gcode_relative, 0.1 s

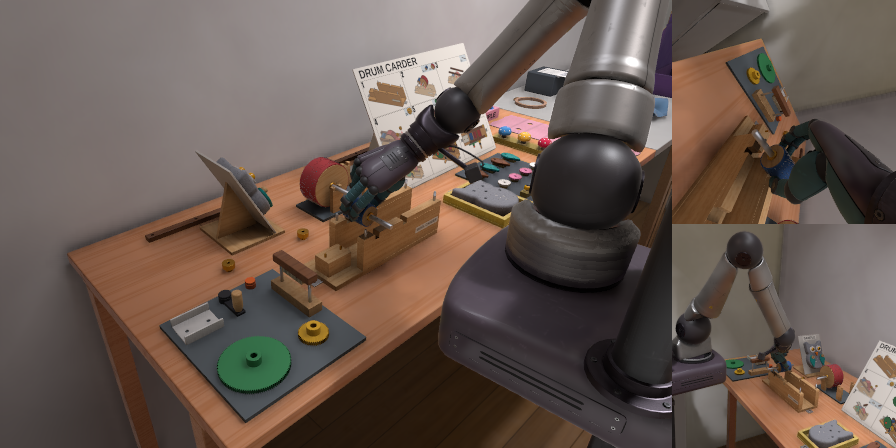R 423 -61 106, 51 1 -86, 13 99 8, 38, tips 15 20 124, 24 74 125, 6 73 125, -10 42 56, -22 42 51. Base. Camera -58 584 556, 55 -66 -52, -77 -64 0

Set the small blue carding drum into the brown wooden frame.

G91 G1 X-0.4 Y-0.7 Z-7.0 A0.0 B0.0 C0.0 S23.7
